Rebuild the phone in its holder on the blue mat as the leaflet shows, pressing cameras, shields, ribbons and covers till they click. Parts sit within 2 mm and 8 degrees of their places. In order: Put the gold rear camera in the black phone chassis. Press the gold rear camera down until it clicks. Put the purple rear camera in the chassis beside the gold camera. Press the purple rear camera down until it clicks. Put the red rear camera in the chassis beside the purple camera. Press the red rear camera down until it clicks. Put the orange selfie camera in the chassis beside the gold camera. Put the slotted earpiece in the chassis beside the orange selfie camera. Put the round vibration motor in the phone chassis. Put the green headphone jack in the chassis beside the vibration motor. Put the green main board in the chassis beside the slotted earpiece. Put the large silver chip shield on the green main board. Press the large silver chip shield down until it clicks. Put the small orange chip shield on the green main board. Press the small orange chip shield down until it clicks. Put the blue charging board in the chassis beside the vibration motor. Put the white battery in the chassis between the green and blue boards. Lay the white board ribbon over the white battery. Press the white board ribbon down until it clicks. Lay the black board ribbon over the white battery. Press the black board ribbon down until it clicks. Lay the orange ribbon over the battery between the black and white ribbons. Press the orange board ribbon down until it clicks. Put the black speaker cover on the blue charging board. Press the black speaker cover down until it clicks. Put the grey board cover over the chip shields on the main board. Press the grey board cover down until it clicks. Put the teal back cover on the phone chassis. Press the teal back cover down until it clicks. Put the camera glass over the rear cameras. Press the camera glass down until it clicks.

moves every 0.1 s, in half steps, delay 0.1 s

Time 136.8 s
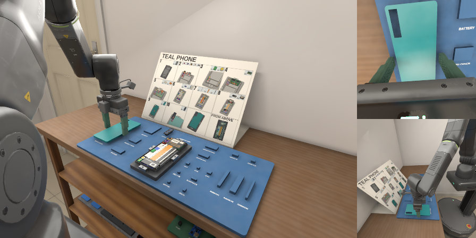C525 R443591415500600500583500444086e436457361

hold
R500498497500500500486
hold
hold
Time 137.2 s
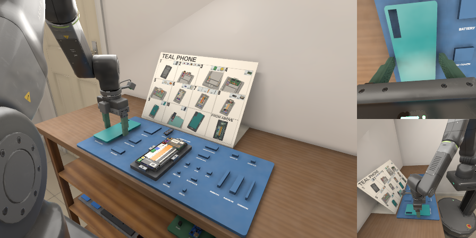C525 R443591416500600500583500444086e436458361

hold
hold
R500498497500500500494
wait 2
R501488499
R504478496
R520480480
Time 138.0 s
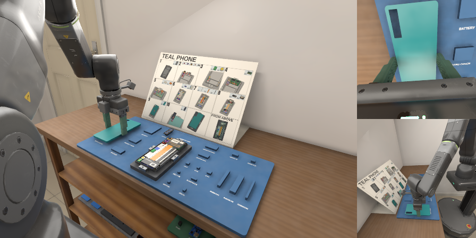C525 R443590416500600500583500444076e436457361

R540486463
R560486446
R574484432
R581486428
